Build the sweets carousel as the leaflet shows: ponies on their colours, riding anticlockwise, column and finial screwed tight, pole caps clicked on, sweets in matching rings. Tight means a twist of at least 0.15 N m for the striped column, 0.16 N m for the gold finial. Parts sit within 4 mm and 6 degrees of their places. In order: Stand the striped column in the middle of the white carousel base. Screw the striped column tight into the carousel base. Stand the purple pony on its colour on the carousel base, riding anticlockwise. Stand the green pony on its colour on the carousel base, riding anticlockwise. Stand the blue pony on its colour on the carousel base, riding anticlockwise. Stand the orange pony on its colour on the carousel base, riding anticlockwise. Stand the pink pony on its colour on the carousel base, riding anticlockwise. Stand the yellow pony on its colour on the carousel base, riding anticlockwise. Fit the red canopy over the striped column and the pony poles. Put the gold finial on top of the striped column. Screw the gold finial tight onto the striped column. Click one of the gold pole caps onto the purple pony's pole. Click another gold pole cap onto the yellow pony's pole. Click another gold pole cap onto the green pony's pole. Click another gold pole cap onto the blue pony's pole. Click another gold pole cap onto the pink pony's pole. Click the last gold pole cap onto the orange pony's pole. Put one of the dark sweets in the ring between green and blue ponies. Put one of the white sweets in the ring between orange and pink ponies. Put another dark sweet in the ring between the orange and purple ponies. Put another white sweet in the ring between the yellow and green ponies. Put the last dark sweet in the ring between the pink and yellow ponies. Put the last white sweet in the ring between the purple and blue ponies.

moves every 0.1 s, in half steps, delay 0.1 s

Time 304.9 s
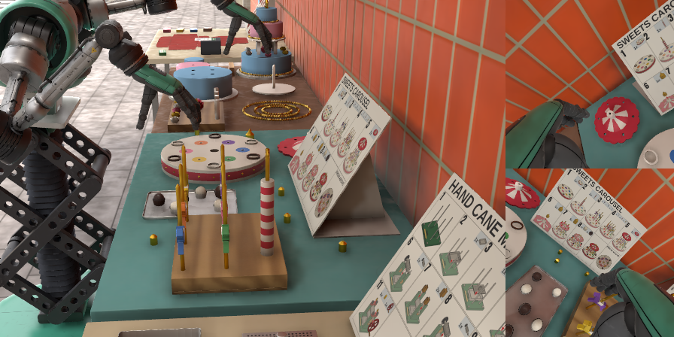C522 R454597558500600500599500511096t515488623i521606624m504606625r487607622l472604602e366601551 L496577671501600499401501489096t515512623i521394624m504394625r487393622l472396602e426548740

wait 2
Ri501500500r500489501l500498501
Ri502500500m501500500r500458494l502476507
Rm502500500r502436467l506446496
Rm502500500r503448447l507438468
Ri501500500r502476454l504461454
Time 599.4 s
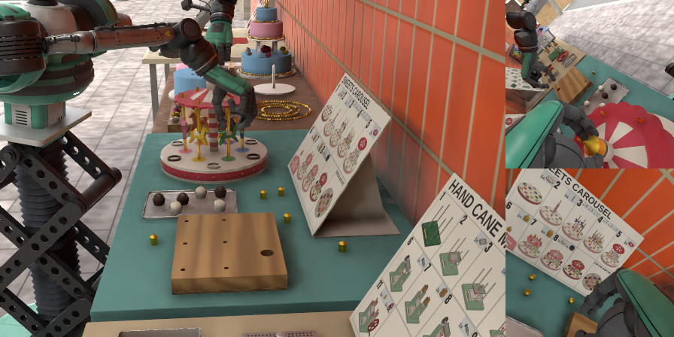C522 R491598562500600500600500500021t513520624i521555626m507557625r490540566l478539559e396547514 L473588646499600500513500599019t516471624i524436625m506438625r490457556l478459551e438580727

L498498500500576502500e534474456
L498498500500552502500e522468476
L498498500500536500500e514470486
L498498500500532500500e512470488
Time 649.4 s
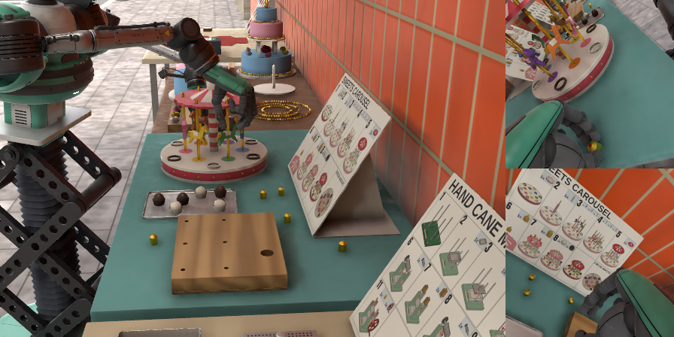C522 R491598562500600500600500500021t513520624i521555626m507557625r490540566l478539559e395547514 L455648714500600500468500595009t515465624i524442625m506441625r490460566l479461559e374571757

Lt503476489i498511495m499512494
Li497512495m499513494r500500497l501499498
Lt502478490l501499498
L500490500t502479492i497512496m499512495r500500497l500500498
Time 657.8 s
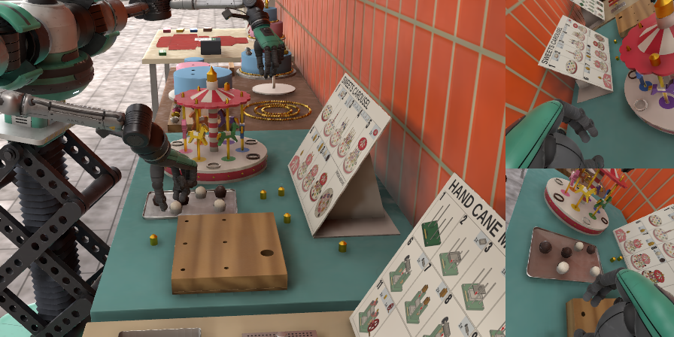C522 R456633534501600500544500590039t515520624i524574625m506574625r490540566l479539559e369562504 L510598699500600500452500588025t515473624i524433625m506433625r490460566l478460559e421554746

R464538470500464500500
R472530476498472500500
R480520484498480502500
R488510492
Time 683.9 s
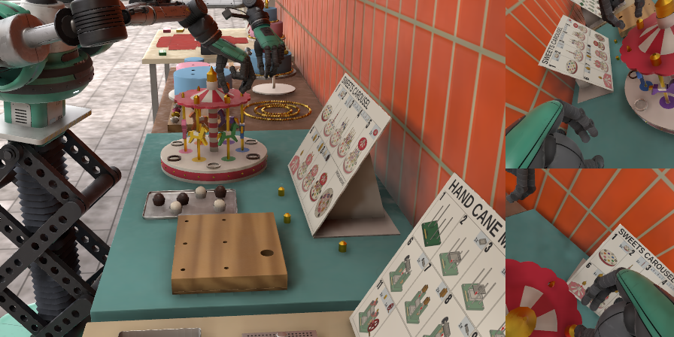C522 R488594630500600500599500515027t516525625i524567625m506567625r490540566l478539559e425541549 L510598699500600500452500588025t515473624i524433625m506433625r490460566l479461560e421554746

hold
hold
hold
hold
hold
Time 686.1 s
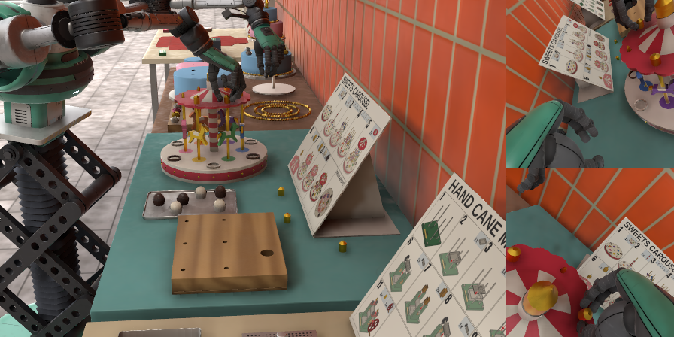C522 R482600630500600500599500515015t515532625i524561625m506563625r490540566l478539559e424542547 L510598699500600500452500588025t515473624i524433625m506433625r490460566l479461560e421554746

Rt500505500i500494500m500495500
Rt500501500i499499500m501500500
Rt500506498i499497499m500499499r500500499
Rt501508497m500498498r500500497l501500497
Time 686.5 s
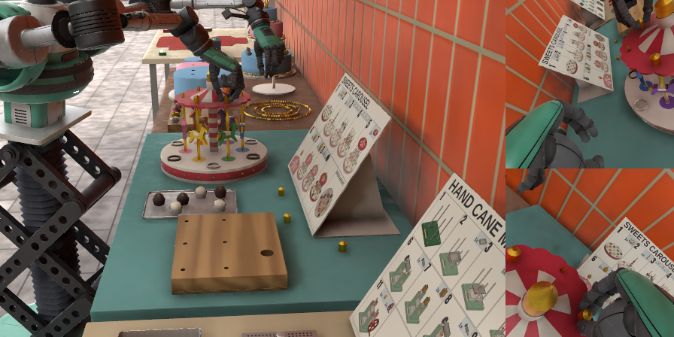C522 R482600630500600500599500515009t515534625i525557626m506559626r490540566l478539559e424542547 L510598699500600500452500588025t515473624i524433625m506433625r490460566l479461560e421554746

Rt501509497i499495498m500496498
Rr500500497
Rt501507498r500500497l500500498
Rl500501498
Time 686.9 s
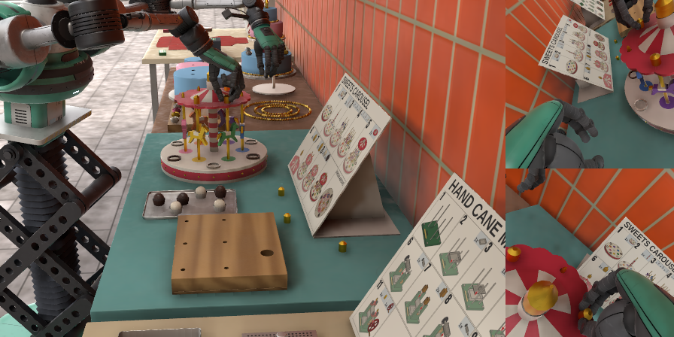C522 R482600630500600500599500515008t515535624i524558626m507560625r490540563l479539556e424542547 L510598699500600500452500588025t515473624i524433625m506433625r490460566l479461560e421554746

hold
Rm499496499r500501498l500501499
hold
hold
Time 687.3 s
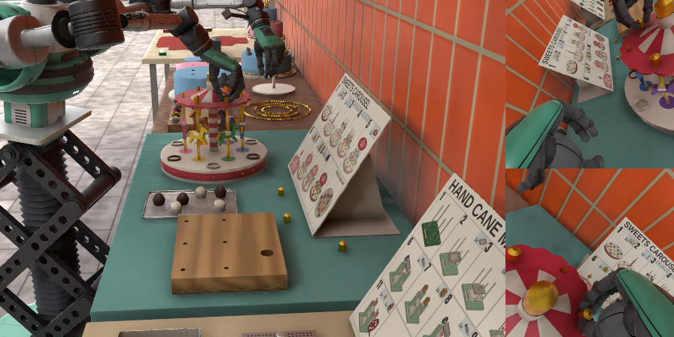C522 R482600630500600500599500515008t515535624i524557626m507559625r490541560l479540555e424542547 L510598699500600500452500588025t515473624i524433625m506433625r490460566l479461560e421554746

R500496500
R500494500
R500490500
R500490500
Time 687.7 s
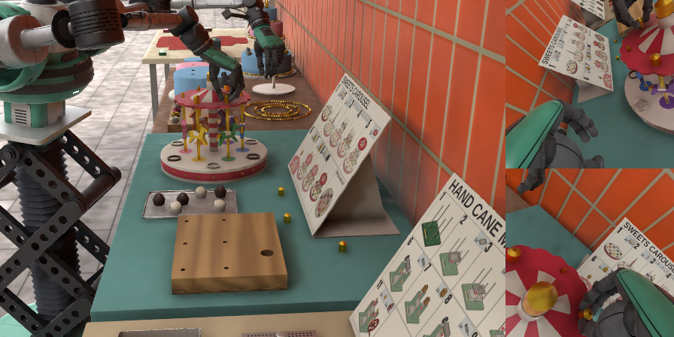C522 R482600630500600500599500516008t515535624i524557626m506559625r490541559l479540554e424542547 L510598699500600500452500588025t515473624i524433625m506433625r490460566l479461560e421554746

R500490500
R500492500
hold
hold
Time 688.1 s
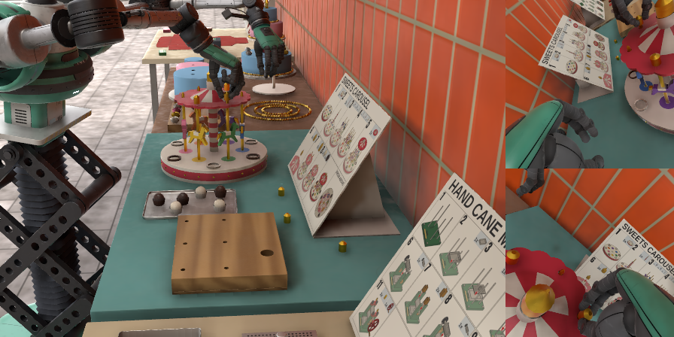C522 R482598630500600500599500516008t515535624i524557626m506559625r490541559l479540554e424541547 L510598699500600500452500588025t515473624i524433625m506433625r490460566l479461560e421554746

R498498500
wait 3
R500496500
R500492500
R500488500
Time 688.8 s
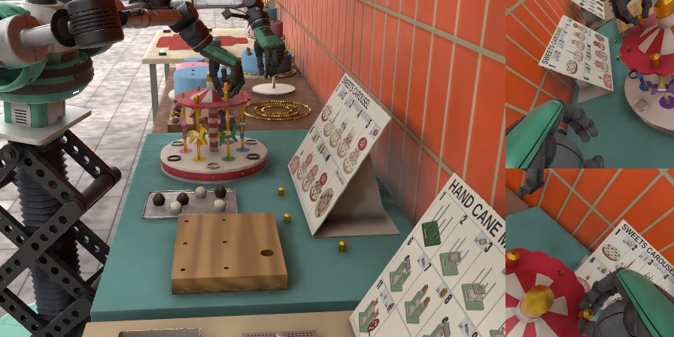C522 R482598630500600500599500516008t515535624i524557626m506559625r490541559l479540554e424541547 L510598699500600500452500588025t515473624i524433625m506433625r490460566l479461560e421554746

R498486500
R500486500
R500488498
hold
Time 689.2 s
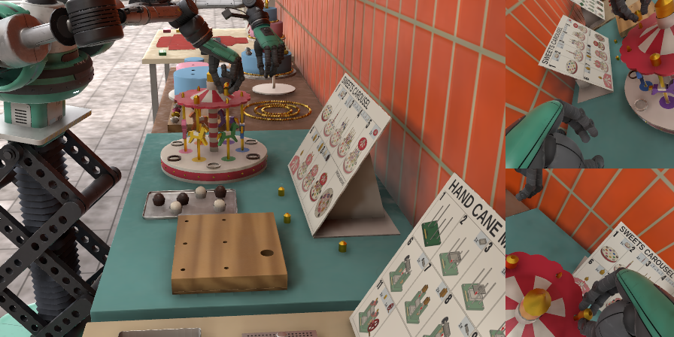C522 R482595630500600500599500515008t515535624i524557626m506559625r490541559l479540554e424540547 L510598699500600500452500588025t515473624i524433625m506433625r490460566l479461560e421554746

hold
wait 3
Rt502513496i499493498m500494497
Rt503521492i498489496m500490495l500500499
Rt503526490i497486495m500487494r499501498l500501498
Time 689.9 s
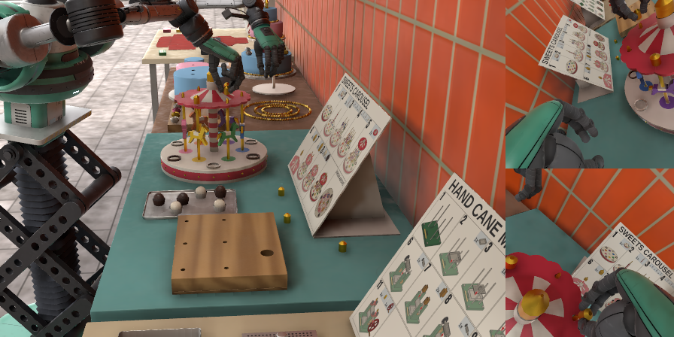C522 R482594629500600500599500515008t515535624i524557626m506559625r490541559l479540554e424540546 L510598699500600500452500588025t515473624i524433625m506433625r490460566l479461560e421554746

hold
Rm499487494l500501498
Ri497486494r500501498
hold
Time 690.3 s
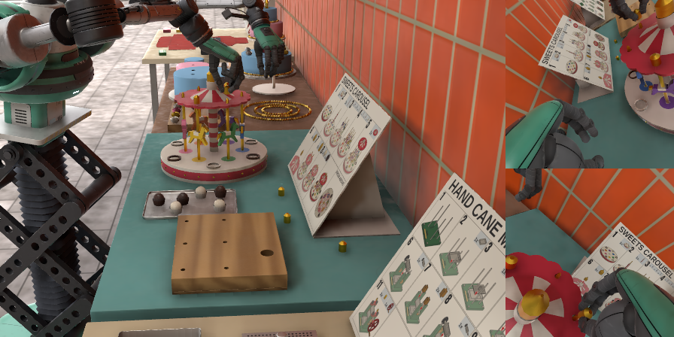C522 R482594629500600500599500515006t515537624i524557626m507559625r490542558l478541552e424540547 L510598699500600500452500588025t515473624i524433625m506433625r490460566l479461560e421554746

R500502502
R500506502
R500510502
R500510500
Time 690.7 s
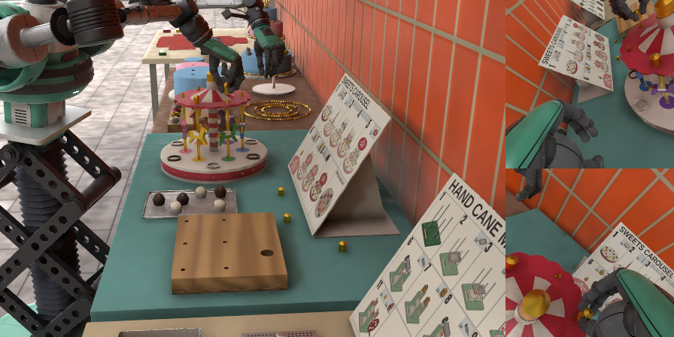C522 R482595630500600500599500516005t515537624i525556625m507559625r490543556l478542551e424540547 L510598699500600500452500588025t515473624i524433625m506433625r490460566l479461560e421554746

R500510500
R500510498
R498510500
R498510500
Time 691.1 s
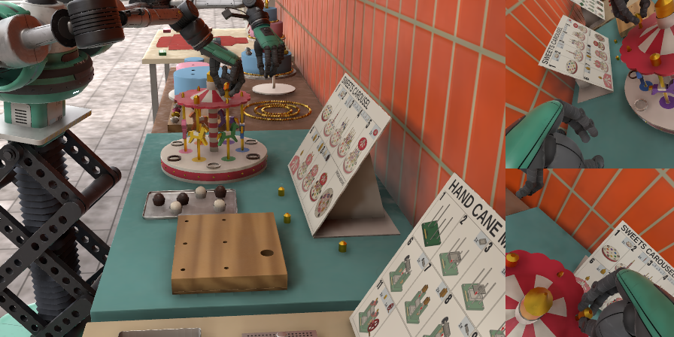C522 R482597630500600500599500516005t515537624i525556625m507559625r490543556l478542551e424541547 L510598699500600500452500588025t515473624i524433625m506433625r490460566l479461560e421554746

R500508500t505524490
hold
hold
hold
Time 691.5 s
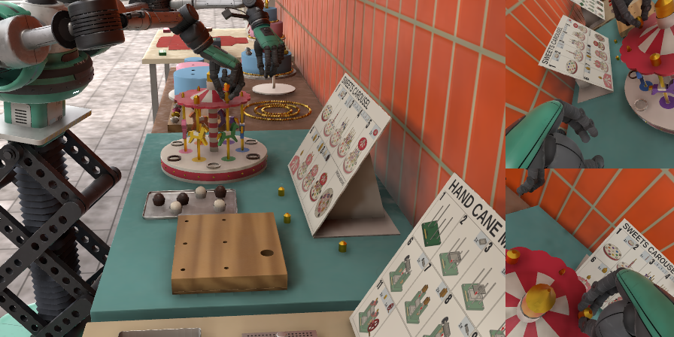C522 R482599630500600500599500516005t515537624i525556625m507558625r490543556l478542551e424542547 L510598699500600500452500588025t515473624i524433625m506433625r490460566l479461560e421554746

hold
hold
R498498500
hold
hold
R500498500
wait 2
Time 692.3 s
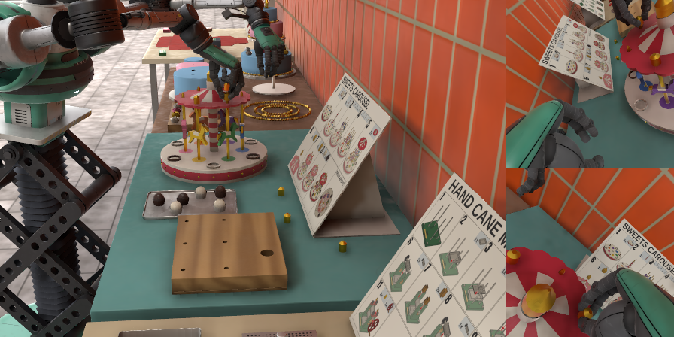C522 R482599630500600500599500515005t515537624i525556625m507558625r490543556l478542551e424542547 L510598699500600500452500588025t515473624i524433625m506433625r490460566l479461560e421554746

R500500500502500498500
R498500500504500494500
R498500498504500492500
R498502498504500494500
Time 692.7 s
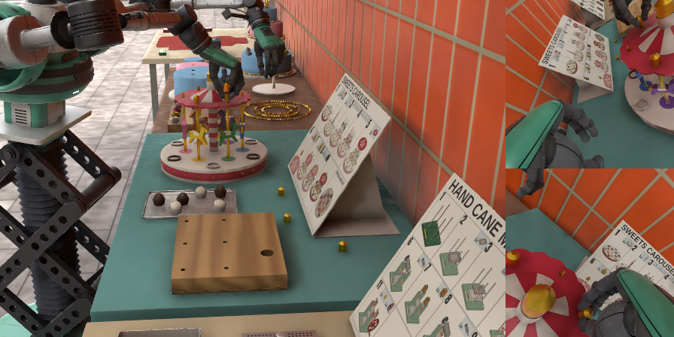C522 R482599630502600501599498515005t515537624i525556625m507558625r490543556l478542551e424542546 L510598699500600500452500588025t515473624i524433625m506433625r490460566l479461560e421554746

R498504500
R498504500
R500504500e500494504
R500506500
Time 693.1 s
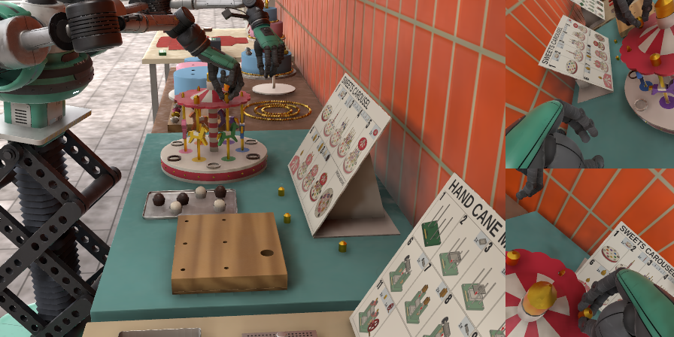C522 R482599630504600503599495515005t515537624i525556625m507558625r490543556l478542551e424543545 L510598699500600500452500588025t515473624i524433625m506433625r490460566l479461560e421554746

R500506500
R498510500
R500508500
R500508500
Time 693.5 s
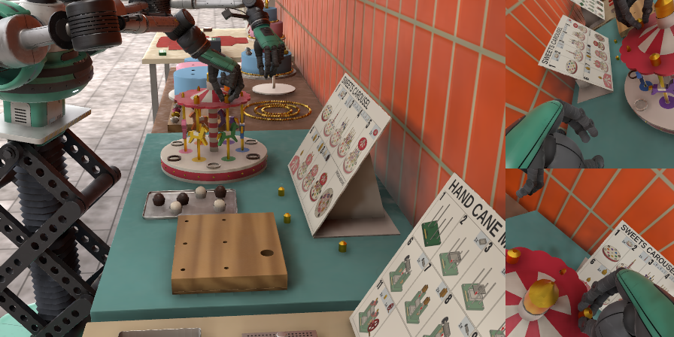C522 R482601630504600503599495515005t515537624i525556625m507558625r490543556l478542551e424542545 L510598699500600500452500588025t515473624i524433625m506433625r490460566l479461560e421553746

R500510500
R498512500 L500500500
R498514498
R500514498
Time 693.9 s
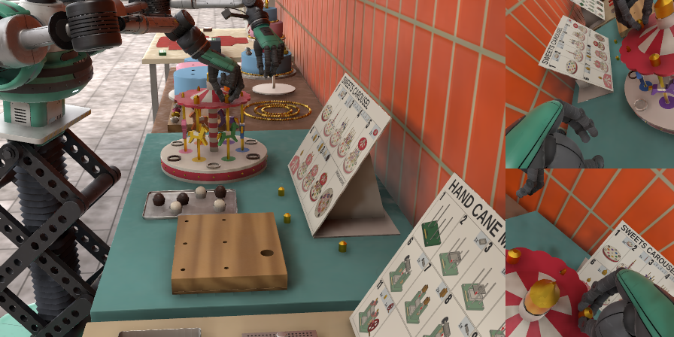C522 R482601630505600503599495515005t515537624i525556625m506558625r490543556l478542551e424543545 L510598699500600500452500588025t515473624i524433625m506433625r490460566l479461560e421553746

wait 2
R498510498t504520492i496488495m499489494
R498506498t502509497i498495498m500495498
R500504498t500499500i500501500m500501500
R500500500t500499500
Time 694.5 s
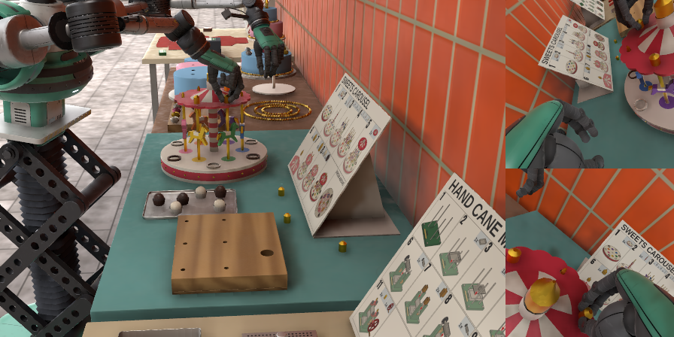C522 R482601630505600503599495515005t515537624i525556625m506558625r490543556l478542551e424543545 L510598699500600500452500588025t515473624i524433625m506433625r490460566l479461560e421553746

R500484500t500499500i500501500m500502500
R498464500498498500500t500498500i500502500m500502500
R498440492498490500500t500496500i500505500m500504500r500500501
R496424482498480502500t500493500i500508500m500507500r500498504l500498504
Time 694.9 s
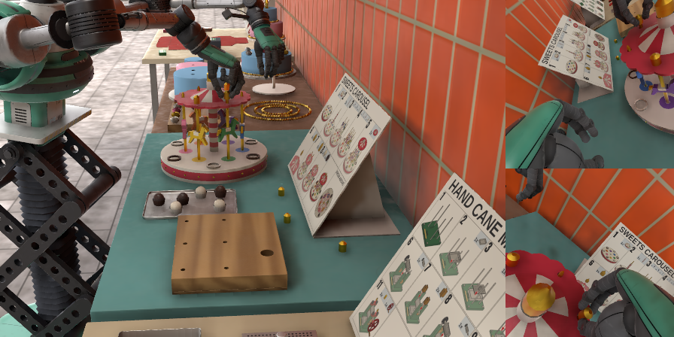C522 R482598630504600503599495516010t515535624i525558626m506561625r490543556l478542551e423542545 L510598699500600500452500588025t515473624i524433625m506433625r490460566l479461560e421553746

R492420458498474504500t500495500i499507500m500505500r500499503l500499503e466476454
R488424438498470504500i499503500m500501500r500498507l501498506e458480444
R486434426498468504500i499500500e452494434
R484442428498470504500i499499500l501499504e456498444
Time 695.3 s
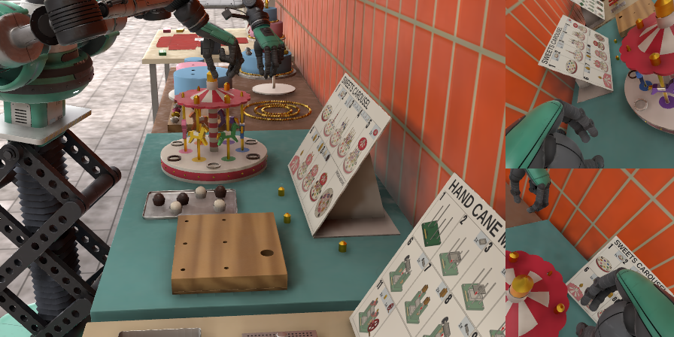C522 R480582621502600501594498534022t515529624i525566626m506566625r490541562l478540556e417537537 L510598699500600500452500588025t515473624i524433625m506433625r490460566l479461560e421554746

R488458446498476504500r500500502
R492472466498484502500r500500502l500500502
R496488484l500500501
R498496494
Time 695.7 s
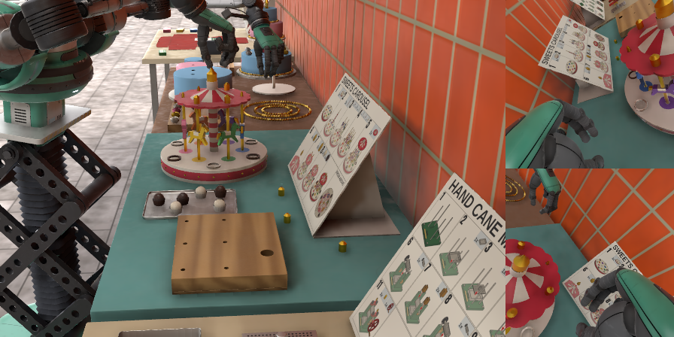C522 R478574611500600500588499548021t515529624i524565626m506565625r490540565l479539559e410537528 L510598699500600500452500588025t515473624i524433625m506433625r490460566l479461560e421553746

hold
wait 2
R500500500
B500498503
B499493510
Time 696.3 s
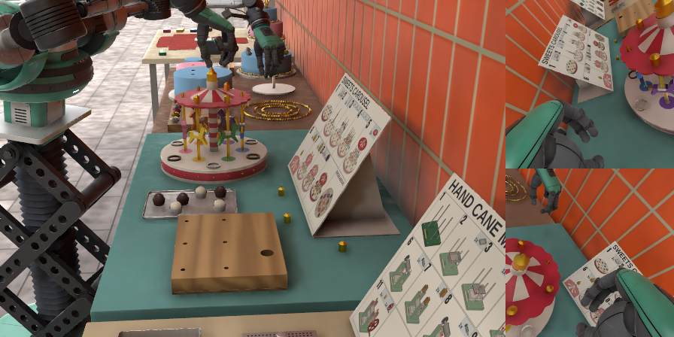C522 R478574610500600500588500548021t515529624i524565626m506565625r490540566l479539560e410537528 L510598699500600500452500588025t515473624i524433625m506433625r490460566l479461560e421553746

B497484522
B496475534
B495466545
B495459555
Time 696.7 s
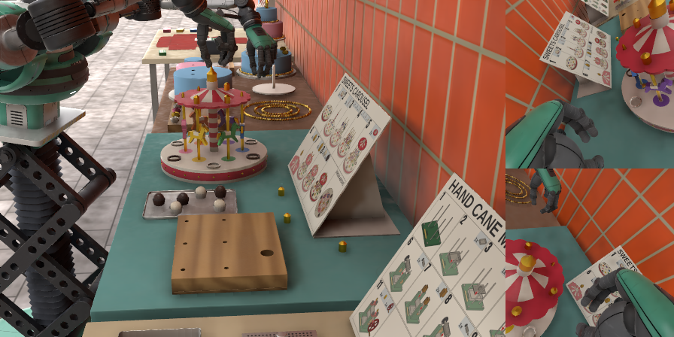C522 R477574612500600500584500554021t515529624i524565626m506565625r490540566l479539560e414537525 L502599703500600500446500584025t515473624i524433625m506433625r490460566l479461560e413553744

B494452565
B494447573
B494443578
B494440582
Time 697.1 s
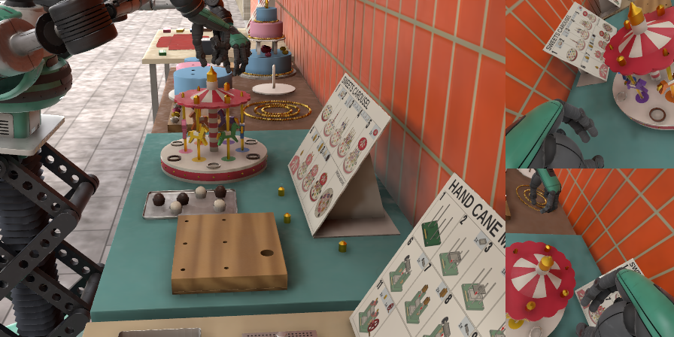C522 R473574615500600500573500568021t515529624i524565626m506565625r490540566l479539560e426537518 L482598709500600500431500573025t515473624i524433625m506433625r490460566l479461560e388553734

B494438585
B494437586
B494438584
B493441581
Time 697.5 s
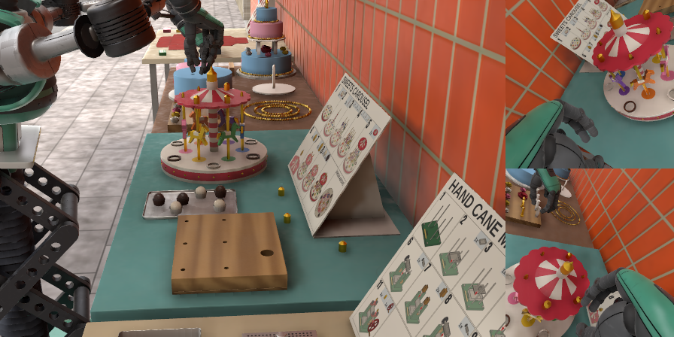C522 R469574617500600500558500582021t515529624i524565626m506565625r490540566l479539560e445537513 L458598711500600500418500557025t515473624i524433625m506433625r490460566l479461560e357553714

B494445576
B494449569
B495455560
B495463550
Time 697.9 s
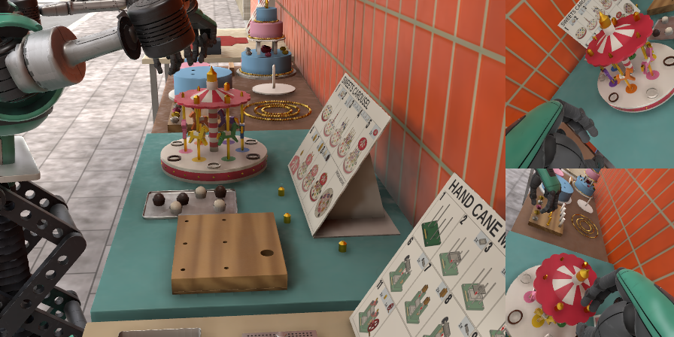C522 R463574619500600500537500593021t515529624i524565626m506565625r490540566l479539560e462537512 L431598707500600500407500536025t515473624i524433625m506433625r490460566l479461560e334553689

B496471540
B497480528
B498489516
hold
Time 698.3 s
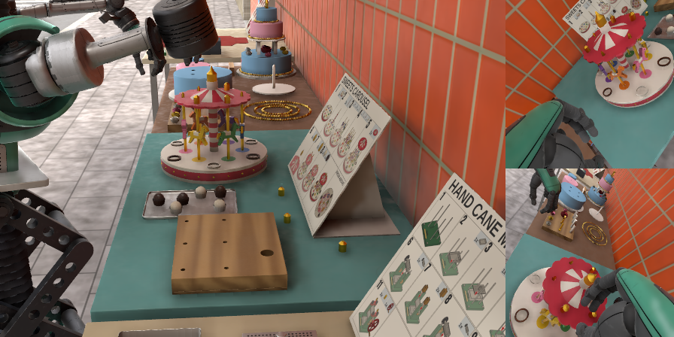C522 R461574619500600500527500596021t515529624i524565626m506565625r490540566l479539560e472537513 L419598703500600501404500527025t515473624i524433625m506433625r490460566l479461560e324553674

hold
hold
hold
hold
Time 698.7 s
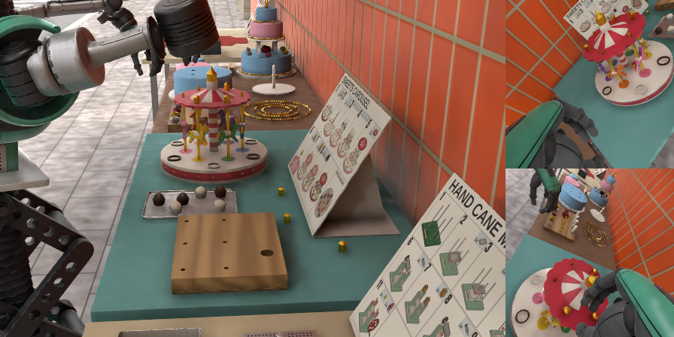C522 R460574620500600500527500596021t515529624i524565626m506565625r490540566l479539560e472537513 L418598704500600500403500526025t515473624i524433625m506433625r490460566l479461560e323553673

R512500480500508500500 L514490483t500504500i500496500m500496500
R525500462500516500500 L530482468t500508500i500492500m500492500
R542498440500526500500 L552472447
R553498423500532500500 L563466433
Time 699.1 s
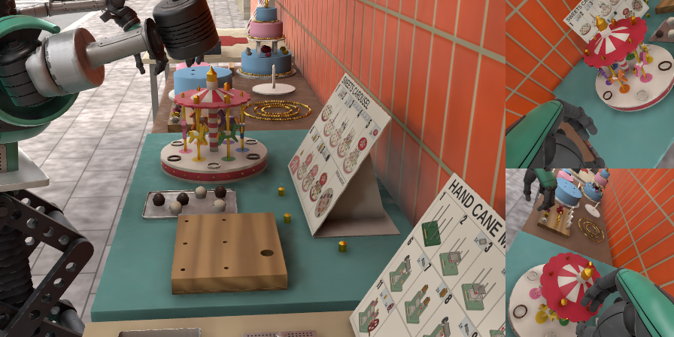C522 R464574615500600500534500594021t515529624i524565626m506565625r490540566l479539560e473538510 L422596700500600500403500526035t515478624i524428625m506428625r490460566l479461560e324553673

R561500413500536500500e491504422 L572460425
R562500412500536500500 L573460423e547474505
R558498416500536500500 L573460423e552472502
R553498423500534500500 L573458426e557470498
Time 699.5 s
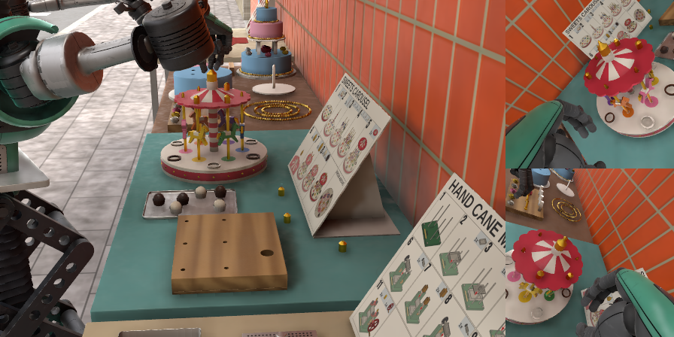C522 R476574598500600501556499583021t515529624i524565626m506565625r490540566l479539560e471539495 L437589685500600500404500526040t515481624i524426625m506426625r490460566l479461560e332550674

R542502440499526501500 L572462425e561474497
R527500459497518500500 L573462426e565470492
R514498480 L575460425
L573460426
